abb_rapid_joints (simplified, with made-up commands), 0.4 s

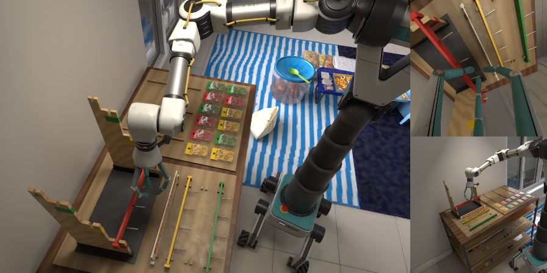R joints 52 74 -67 96 77 -66 -26, 551 -511 196, 18 5 -98, 66 74 16, 25, tips 0 -19 199, 17 9 200, -16 9 199. Torso joints 534. Base. Camera 862 -194 1020, -57 -25 -79, -45 89 4
MoveAbsJ [51.7,73.7,-67.0,96.4,76.7,-66.3,-25.6], v10, fine, tool0;
g_MoveTo 24.5;
Set_thumb [0.0,-18.9,199.0];
Set_index [16.5,9.2,199.5];
Set_middle [-15.8,9.0,199.0];
Set_torso [533.8];
Set_base [0.0,0.0,0.0];

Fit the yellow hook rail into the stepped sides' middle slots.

MoveAbsJ [45.1,69.1,-70.3,101.9,66.3,-61.2,-11.8], v300, fine, tool0;
g_MoveTo 24.7;
Set_thumb [0.0,-19.0,199.0];
Set_index [17.0,9.7,199.6];
Set_base [-0.2,0.1,0.0];
